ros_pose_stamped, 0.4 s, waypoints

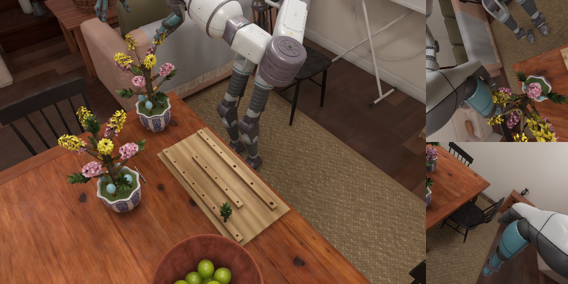R 468 -504 1114, 0 0 -100, 100 0 0, 119, tips 21 -14 152, 30 130 154, 6 130 155. L 500 -38 1211, 64 -29 -71, 75 46 48, 21, tips 22 -29 153, 22 -86 155, 9 -54 84. Base. Camera 1083 948 1866, -42 -50 -76, -75 66 -1
right_pose: {position: {x: 0.4685, y: -0.5040, z: 1.1140}, orientation: {x: -0.707, y: -0.707, z: 0.001, w: 0.001}}
right_gripper: {position: 0.1190}
right_thumb: {thumb_x: 0.0213, thumb_y: -0.0136, thumb_z: 0.1519}
right_index: {index_x: 0.0300, index_y: 0.1296, index_z: 0.1536}
right_middle: {middle_x: 0.0057, middle_y: 0.1303, middle_z: 0.1545}
left_pose: {position: {x: 0.5004, y: -0.0375, z: 1.2108}, orientation: {x: 0.517, y: 0.768, z: 0.063, w: 0.373}}
left_gripper: {position: 0.0211}
left_thumb: {thumb_x: 0.0216, thumb_y: -0.0286, thumb_z: 0.1530}
left_index: {index_x: 0.0224, index_y: -0.0857, index_z: 0.1547}
left_middle: {middle_x: 0.0090, middle_y: -0.0545, middle_z: 0.0835}
base: {forward: 0.0000, left: 0.0000, turn_left: 0.000}

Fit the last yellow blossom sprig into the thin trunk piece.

right_pose: {position: {x: 0.4684, y: -0.5040, z: 1.1143}, orientation: {x: -0.707, y: -0.707, z: 0.001, w: 0.001}}
left_pose: {position: {x: 0.5071, y: -0.0374, z: 1.2018}, orientation: {x: 0.519, y: 0.766, z: 0.062, w: 0.374}}
left_gripper: {position: 0.0062}
left_thumb: {thumb_x: 0.0216, thumb_y: -0.0328, thumb_z: 0.1524}
left_index: {index_x: 0.0225, index_y: -0.0815, index_z: 0.1539}
left_middle: {middle_x: 0.0090, middle_y: -0.0539, middle_z: 0.0842}
base: {forward: 0.0000, left: -0.0001, turn_left: 0.000}
